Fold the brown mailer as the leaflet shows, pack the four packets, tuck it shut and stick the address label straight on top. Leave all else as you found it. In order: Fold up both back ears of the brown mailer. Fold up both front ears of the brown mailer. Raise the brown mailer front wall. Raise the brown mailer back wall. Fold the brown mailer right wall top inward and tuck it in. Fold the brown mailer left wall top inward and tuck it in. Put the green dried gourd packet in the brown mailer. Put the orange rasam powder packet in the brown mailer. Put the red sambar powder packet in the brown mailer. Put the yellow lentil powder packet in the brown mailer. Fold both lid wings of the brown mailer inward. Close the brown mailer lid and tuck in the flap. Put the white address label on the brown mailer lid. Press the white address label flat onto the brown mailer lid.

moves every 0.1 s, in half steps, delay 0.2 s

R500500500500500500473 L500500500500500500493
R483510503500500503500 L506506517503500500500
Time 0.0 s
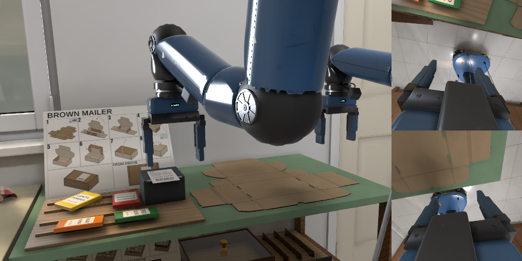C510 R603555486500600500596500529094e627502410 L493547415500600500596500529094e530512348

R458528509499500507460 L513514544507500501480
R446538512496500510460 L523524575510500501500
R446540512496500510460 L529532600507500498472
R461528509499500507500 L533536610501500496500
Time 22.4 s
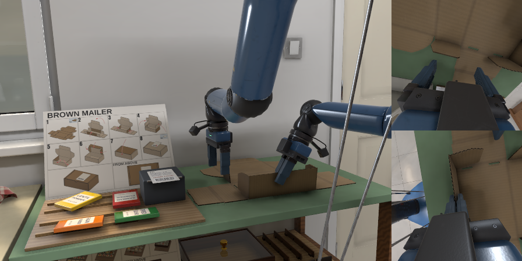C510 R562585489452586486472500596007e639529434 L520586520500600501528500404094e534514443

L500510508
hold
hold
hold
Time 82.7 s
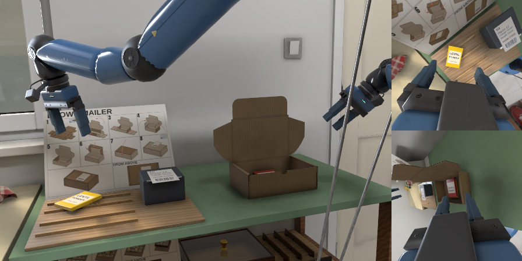C510 R611547518431569522573564525040e647529429 L416541479514597522586500448094e478492428

hold
R500500500 L501500501500500500500
R500506500e500508503 L500506500e499506501
R500518500e500520503 L500518500e499520501
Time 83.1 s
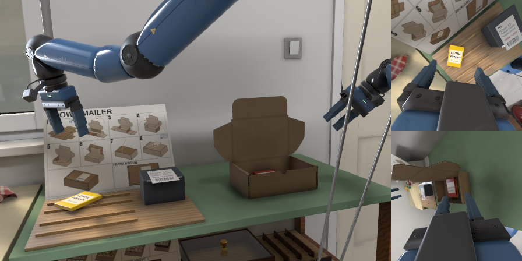C510 R611548518431569522573564525040e647529429 L416541479513597522586500448094e478492428

R500532500e500534503 L500532500e500534500
R500544500e500540500 L500544500e500540500
R500552500e500542497 L500552500e500542500
R500548500e500542500 L500548500e500542500
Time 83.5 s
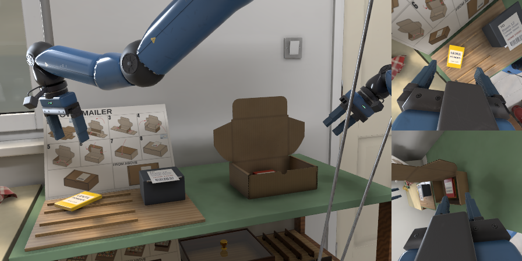C510 R611554518431569522573564525040e647536429 L416548479513597522586500448094e478499428

R500544500e500542500 L500544500e500542500
R501540499e500542500 L500540500e500542500
R501540499e500542500 L501538499e500542500
R500540500e501540501 L501540499e500542500
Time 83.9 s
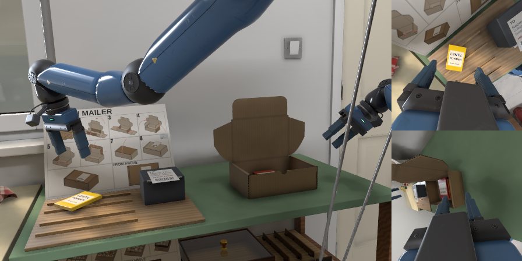C510 R611564518431569522573564525040e647543429 L416557479513597522586500448094e478506428

R500540500e500540503 L500540500e500540500
R500538500e500540503 L500540500e500540500
R500538500e500540503 L500538500e500540500
R500540500e501540501 L500540500e500540500
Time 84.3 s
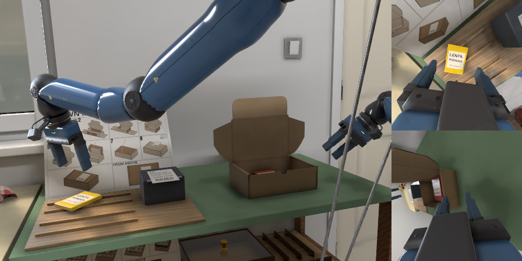C510 R611573518431569522573564525040e647552429 L416566479513597522586500448094e478515428

R500534500e500540503 L500534500e500540500
R500522500e500536506 L500522500e499536501
hold
R501502499 L500500500
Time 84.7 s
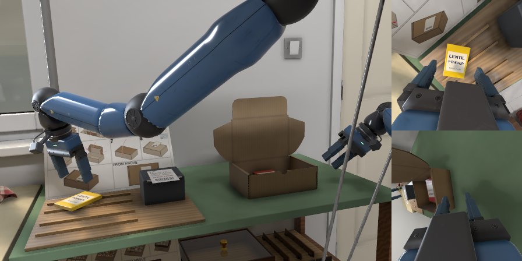C510 R611581519431569522573564525040e647561429 L416574479513597522586500448094e478524428

hold
hold
hold
hold
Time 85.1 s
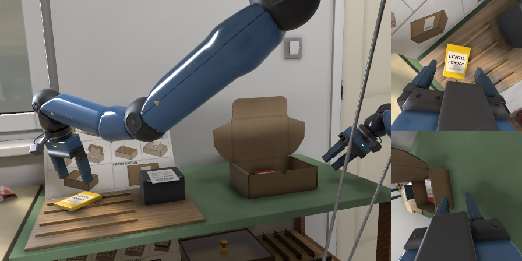C510 R611581518431569522573564525040e647563429 L416575479513597522586500448094e478526428

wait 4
L501532499
L501566499
L501576499
L500564500
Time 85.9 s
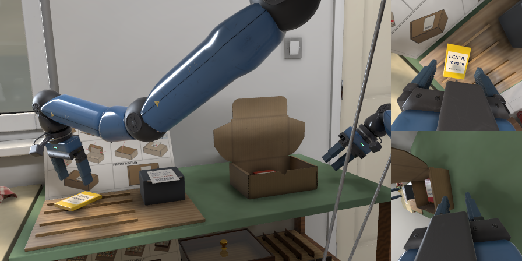C510 R611581518431569522573564525040e647563429 L416580479513597522586500448094e479527428

L500536500
L500510500
hold
L500498500500500500474
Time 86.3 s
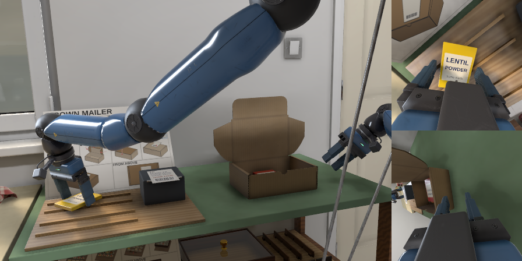C510 R611581518431569522573564525040e647563429 L416591479514597522586500448094e478526428

hold
hold
hold
hold
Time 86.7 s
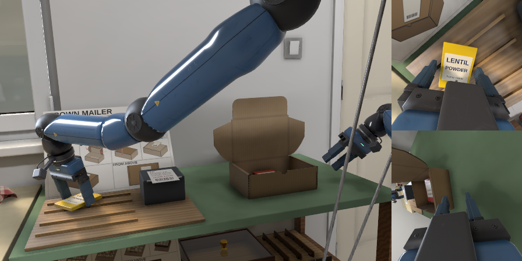C510 R611581518431569522573564525040e647563429 L416591479514597522585500448079e478526428

hold
L500500500500500500493
L500500500500500500504
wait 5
R500496500 L500496500
R500486500e500488503 L500488500e501492499
R500472500e500472500 L501474499e501476499
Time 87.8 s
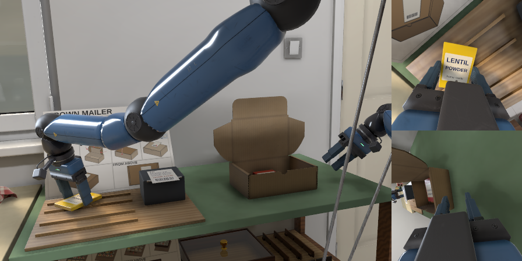C510 R611581518431569522573564525040e647563429 L416591479514597522586500448074e478526428

R500460500e500460500 L501458499e501462499
R501452499e500458503 L501448499e501460499
R501450499e500460503 L500448500e500460500
R500456500e500460503 L500456500e500462500
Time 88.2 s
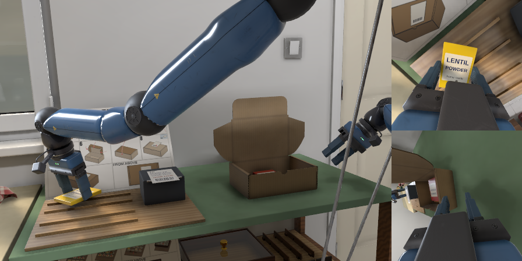C510 R611574519431569522573564525040e647556430 L416584479514597522586500448074e479519428

R500462500e500460500 L500462500e500462500
R500464500e500460500 L500462500e500460500
R500462500e500460500 L500462500e500460500
R500460500e500460500 L500460500e500460500
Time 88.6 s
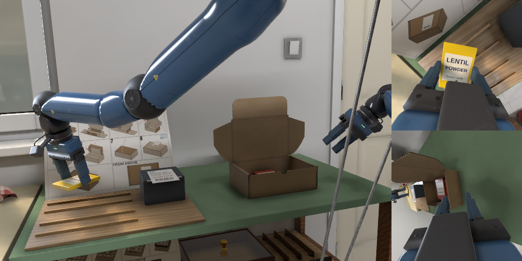C510 R611565518431569522573564525040e647547430 L416574479514597522586500448074e479510428

R500458500e500460500 L500458500e500462500
R500460500e500460500 L500458500e501462499
R500462500e500460500 L500462500e501462499
R501462499e500460500 L500462500e500462500
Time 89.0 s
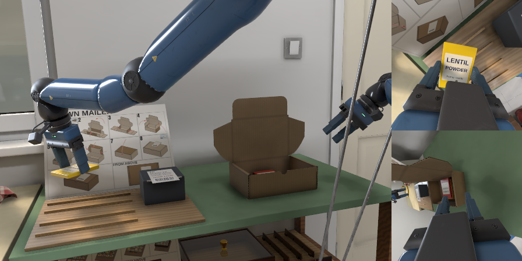C510 R611556519431569522573564525040e647539430 L416565479514597522586500448074e478502428

R501466499e500462497 L500464500e500462500
R500476500e500462497 L501474499e500462500
R500490500
hold
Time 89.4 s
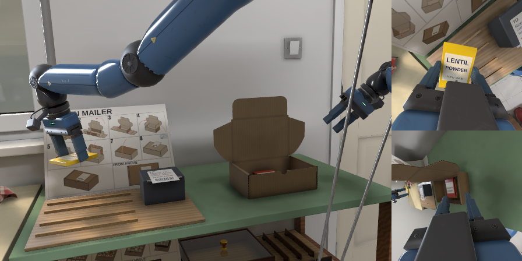C510 R611548519431569522573564525040e647530430 L416558479514597522586500448074e478493428

hold
hold
hold
L514484503501496501500
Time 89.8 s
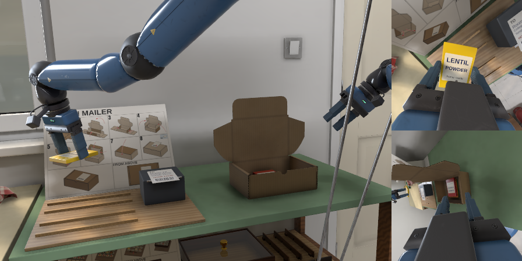C510 R611548518431569522573564525040e647530429 L417557479514597522586500448074e478493428

L534472508501492501500
L570486512500486500500
L599504515500480500500
L613514518499478499500
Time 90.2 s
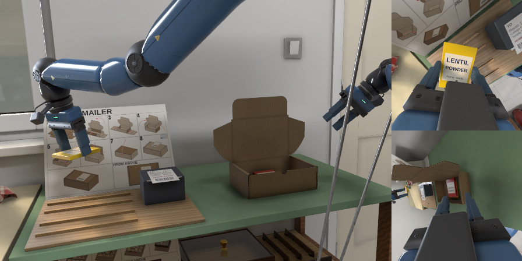C510 R611548518431570522573564525040e647530429 L421554480511597523588501452074e486502426

L615516519500478497500
L615516519500478497500
L615516519501476499500
L613514518501476499500
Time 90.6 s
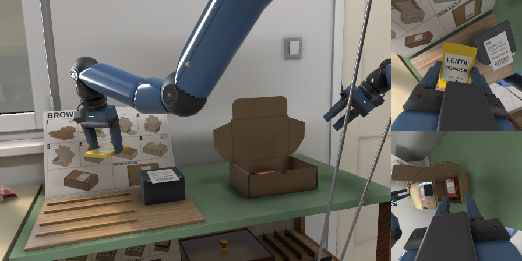C510 R611548519431569522573564525040e647530429 L446557483508597524595501468074e506517422

L613514518499478499500
L615514519499478499500
L615516519501478499500
L612514519501478499500
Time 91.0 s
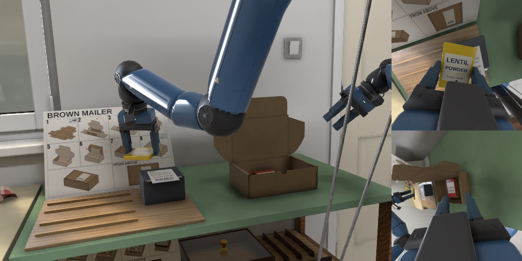C510 R611547518431569522573564525040e647530429 L467559487504597525599501483074e519523417

L611512521501478499500
L611512524501480499500
L612514525500482500500
L611512529499484499500
